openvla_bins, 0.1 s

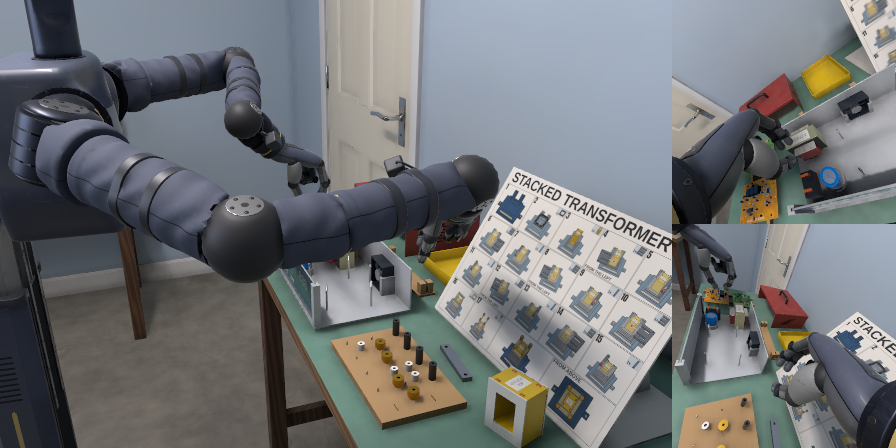R 146 39 985, -23 78 58, 28 -52 81, 24, tips 15 27 125, 24 66 125, 6 66 125, -10 41 66, -21 39 60. L -52 -49 1258, 13 90 41, -89 29 -36, 14, tips 15 -32 125, 24 -61 126, 6 -61 125, -10 -40 66, -22 -39 59. Base. Camera 1397, -2 -93 -37

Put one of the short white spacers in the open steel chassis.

113 139 126 120 120 114 63 128 128 128 128 128 128 128 128 128 128 128 128 128 128 128 124 123 145 121 143 133 37 128 128 128 128 128 128 128 128 128 128 128 128 128 128 128 128 128 128
